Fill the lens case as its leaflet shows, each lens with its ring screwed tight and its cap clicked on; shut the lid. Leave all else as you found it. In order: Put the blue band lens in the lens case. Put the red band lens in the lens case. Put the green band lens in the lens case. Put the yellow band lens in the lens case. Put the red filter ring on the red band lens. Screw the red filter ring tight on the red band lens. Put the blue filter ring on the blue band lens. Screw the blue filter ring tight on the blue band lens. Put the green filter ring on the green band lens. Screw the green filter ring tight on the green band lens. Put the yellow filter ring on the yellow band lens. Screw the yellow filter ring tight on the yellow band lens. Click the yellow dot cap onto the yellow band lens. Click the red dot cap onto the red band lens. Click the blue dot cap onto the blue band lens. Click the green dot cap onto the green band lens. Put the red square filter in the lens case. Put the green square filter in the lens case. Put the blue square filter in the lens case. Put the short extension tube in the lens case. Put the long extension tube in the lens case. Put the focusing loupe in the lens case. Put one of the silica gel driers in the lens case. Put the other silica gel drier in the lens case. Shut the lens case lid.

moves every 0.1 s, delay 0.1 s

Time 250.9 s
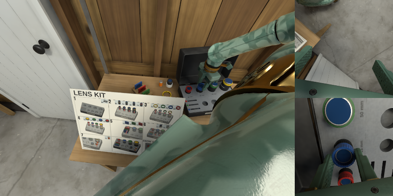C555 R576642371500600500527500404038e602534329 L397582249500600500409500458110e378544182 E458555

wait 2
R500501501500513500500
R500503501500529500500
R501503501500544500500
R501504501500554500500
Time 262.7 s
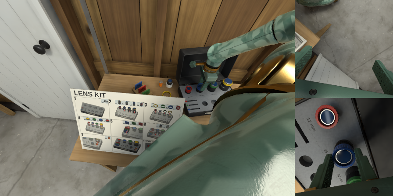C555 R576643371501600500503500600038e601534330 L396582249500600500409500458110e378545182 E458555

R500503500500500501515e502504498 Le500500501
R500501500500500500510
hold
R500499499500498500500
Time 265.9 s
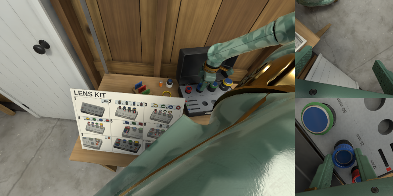C555 R576643371500600500462500407038e602534329 L396582249500600500409500458110e378545182 E458555

R501505500500560500500
R501506500500561500500
R501506500500560500500
R501507499500560500500
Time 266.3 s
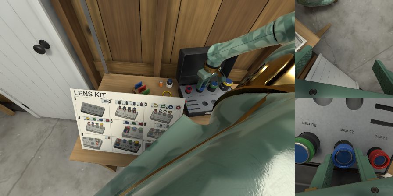C555 R576643371500600500405500469038e602534330 L397582249500600500409500458110e378545182 E458555

R500508499500560500500
R500508500500560500500
R501509500500560500500
R501509499500560500500
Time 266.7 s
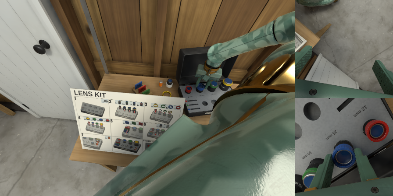C555 R576643371500600500414500551038e601534330 L397582249500600500409500458110e378545183 E458555

R501510498499561500500
R500510499499559500500
R500510499500545500500
R501510499500530500500
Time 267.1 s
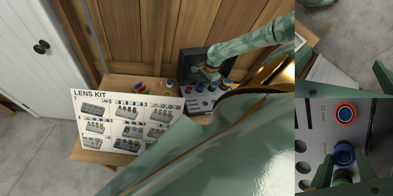C555 R576643372500600500480500598038e601534330 L397582249500600500409500458110e378545183 E458555

R501510499500517500500
R501510499499510501500
R501510499499505501500
hold
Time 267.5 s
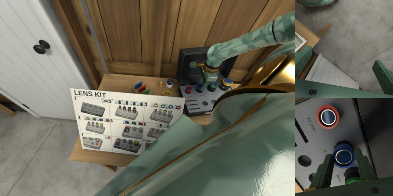C555 R576643371500600500501500600038e601534330 L397582249500600500409500458110e378545183 E458555

hold
R501506499500501500514
R501502499500501500512
R500499500e502501498 Le500500501
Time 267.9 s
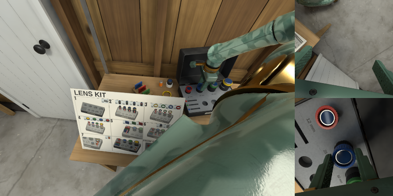C555 R576644371500600500503500600052e601534330 L397582249500600500409500458110e378545182 E458555

R500496499
hold
hold
hold
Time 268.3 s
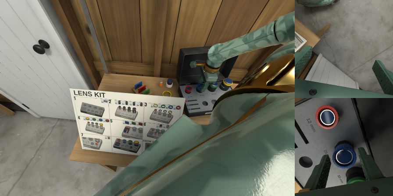C555 R576643371500600501503499600050e602534329 L397582249500600500409500458110e378544182 E458555

hold
hold
hold
hold
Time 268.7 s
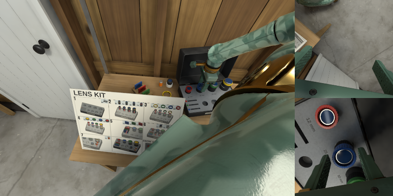C555 R576643371500600501503499600050e602534329 L397582249500600500409500458110e378544182 E458555

Re502503498
hold
Re504505497
hold
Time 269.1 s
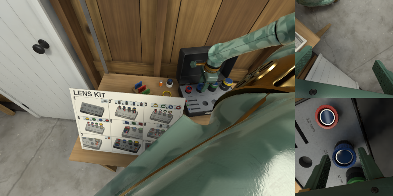C555 R576643370500600500503500600050e603535328 L397581249500600500409500458110e378544182 E458555

Re502506498
hold
Re502506498
Re503506496 Le500500499
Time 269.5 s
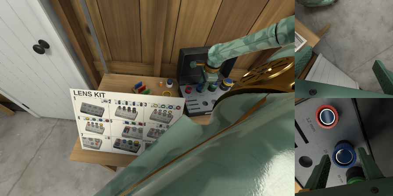C555 R576643371500600500503500600050e603536327 L397582249500600500409500458110e378544182 E458555

hold
hold
hold
hold
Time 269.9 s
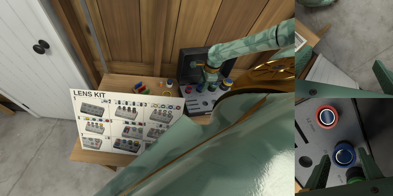C555 R576643370500600500503500600050e604537326 L396582249500600500409500458110e378544182 E458555

R498486500
R495472498500498500512
R481460493500493501500
R464457489499487502504
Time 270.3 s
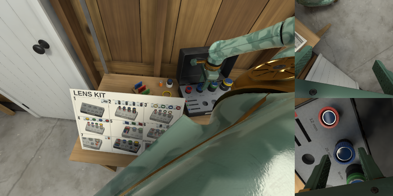C555 R575636370500600501501499600062e606533323 L396582249500600500409500458110e378544182 E458555

R448466489499479502500
R438480490499473501500
R433493492500469499500
R433500494500469499500
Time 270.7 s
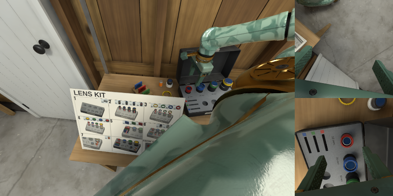C555 R553624366498600499469500595065e603536328 L396582249500600500409500458110e378544182 E458555

R432503495500469499500
R432504495501469499500
R432505495502468499500e453529528
R431505495501468500500
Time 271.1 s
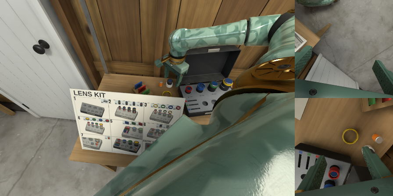C555 R524625364500600500431500572065e586550340 L397582249499600500409499458110e378544182 E458555

R431505496501468500500
R431507495501468500500
R432511495502466500500
R435516494501465500500
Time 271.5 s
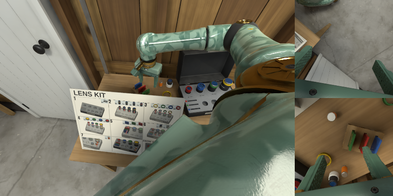C555 R495628362501600501405500532065e561560348 L397582249499600500409499458110e378544182 E458555

R441523494500466500500
R447528495500467501500
R454532495499468501500
R460533495499472501500
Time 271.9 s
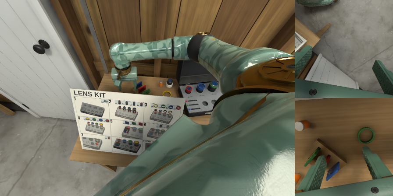C555 R471638360500600501401501483065e538569345 L397582249499600500409500458110e378544182 E458555

R475530497500482500500
R490523499500492501500
R499513501
hold
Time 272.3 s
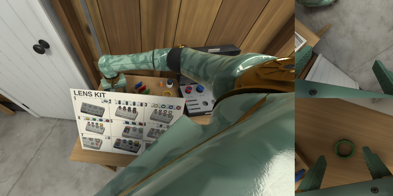C555 R462649359500600499408500461065e529574341 L397582249500600500409500458110e378544182 E458555

hold
hold
hold
hold
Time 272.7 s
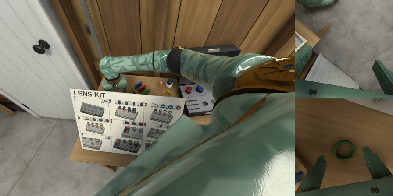C555 R462650359500600500408500462065e530574341 L397582249500600500409500458110e378544182 E458555

R502500500
hold
hold
hold
R499508503
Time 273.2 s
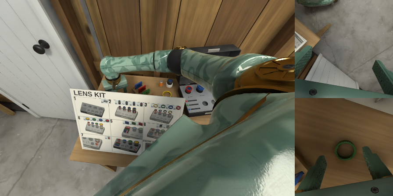C555 R462650359500600500408500462065e530575341 L397582249500600500409500458110e378544182 E458555

R497517506
R497521505
R498520503
R499515501501500500500
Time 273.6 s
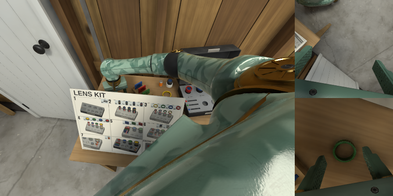C555 R461657361500600499408500462065e526578338 L397582249500600500409500458110e378544182 E458555

R500510501
R500506500
R500504500
hold
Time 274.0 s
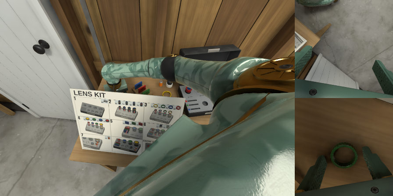C555 R461661361500600500408500462065e524579337 L397582249500600500409500458110e378544182 E458555

hold
R501500500500500500460
R501500500500500500460
R500499500500500500460
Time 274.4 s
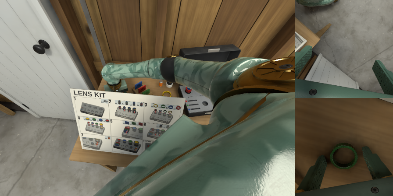C555 R461661361500600500408500462044e524579337 L397582249500600500409500458110e378544182 E458555

R500499500500500500490
R500499499500500500490
R500500499500500500490
hold
hold
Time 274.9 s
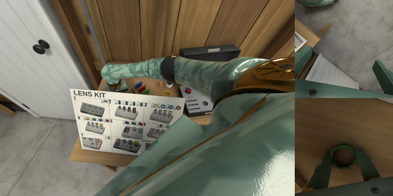C555 R461661361500600500408500462044e524579337 L397582249500600500409500458110e378544182 E458555

hold
hold
R501499500
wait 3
R501487500
R505474500500498500500
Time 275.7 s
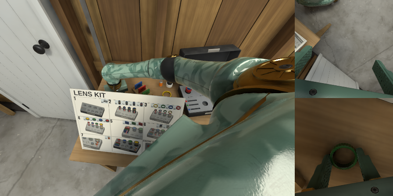C555 R461661361500600500408500462044e525579338 L397582249500600500409500458110e378544182 E458555

R520463500500494500500
R536458501499489500500
R547455502499486500500e554473520
R552456502499485499500
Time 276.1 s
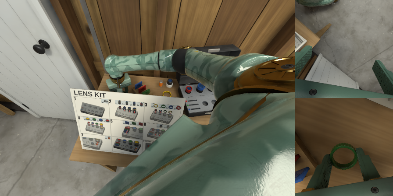C555 R471645362499600501412500452044e543570345 L397582249500600500409500458110e378544182 E458555

R556461502499484499500
R559468502499484499500
R563475504499483499500
R566482505499483499500
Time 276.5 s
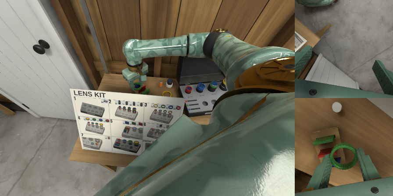C555 R494630363499600501426500433044e567560346 L397582249500600500409500458110e378545182 E458555

R567488505499482499500
R568492505499482499500
R568493505499483499500
R568494505499483500500
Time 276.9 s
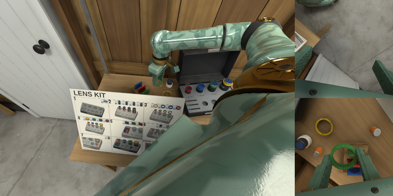C555 R522625365500600500445500417044e589549338 L396582249500600500409500458110e378545182 E458555

R566494505500483500500
R564495506500483500500
R560495505500484499500
R558495505500485499500
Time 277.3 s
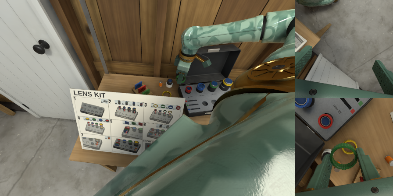C555 R549623367500600500467500406044e603535327 L396582249500600500409500458110e378545182 E458555

R559496505500485500500
R561497506500483500500e515481478
R564502507500479500500e513488480
R562509507500476500500
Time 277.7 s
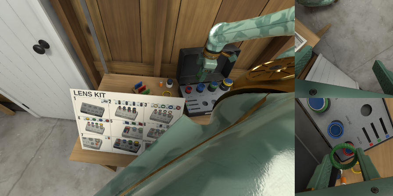C555 R574622370500600500490500401044e609527318 L397582249500600500409500458110e378544182 E458555

R552521508500474499500
R537531508500474499500
R519530505500483499500
R508522502
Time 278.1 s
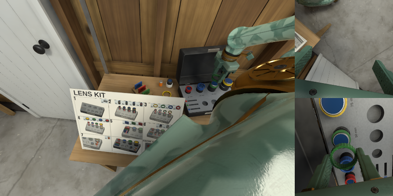C555 R594631373500600499524499403044e609530320 L396582249500600500409500458110e378544182 E458555

R501511500501498500500
R499504499
hold
hold
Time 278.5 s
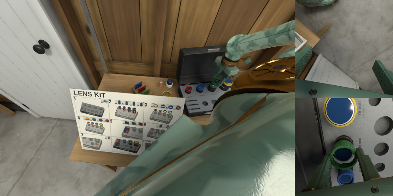C555 R594636373500600500527500404044e608532321 L396582249500600500409500458110e378544182 E458555

hold
hold
R499499499
hold
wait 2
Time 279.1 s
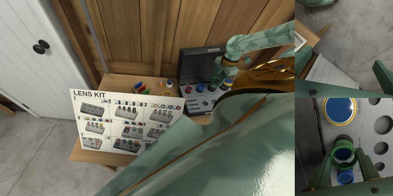C555 R594636373500600500527500404044e608532321 L397582249500600500409500458110e378544182 E458555

R500501500
R499503501
R499505501
R500506501
R500506500
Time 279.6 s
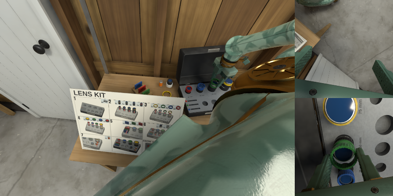C555 R594638373500600500527500404044e607533322 L397582249500600500409500458110e378544182 E458555

R500505500
R500505500
R500505500
hold
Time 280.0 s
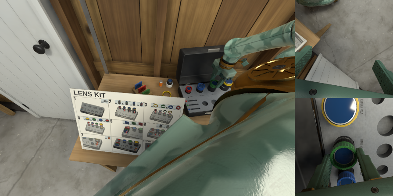C555 R594640373500600500528500404044e607534323 L397582249500600500409500458110e378544182 E458555

R500500500
hold
hold
hold
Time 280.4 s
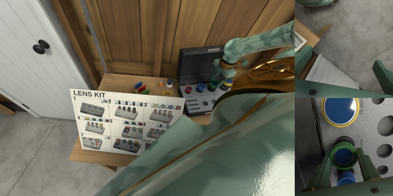C555 R594640373500600500527500404044e607534323 L397582249500600500409500458110e378544182 E458555

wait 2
R500501500500513500500
R500503500500528500500
R500503499500544500500
R500503499499554500500
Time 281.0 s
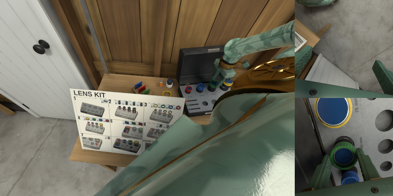C555 R594640373500600501502501400044e607534323 L397582249500600500409500458110e378544182 E458555

R501504499499560500500
R501504499499561500500
R501504499499561500500
R500504499499561500500
